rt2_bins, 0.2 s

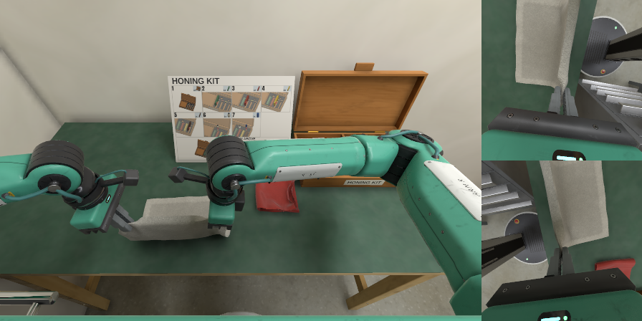R 376 56 948, -1 17 -99, 100 1 -1, 4. L 369 268 945, -1 -17 -98, -100 -1 1, 7. Base. Head 0 48. Camera 133 2 1438, 66 0 -75, 0 -100 0

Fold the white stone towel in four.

0 130 128 127 128 129 128 255 130 128 127 128 129 128 237 128 128 128 128 128
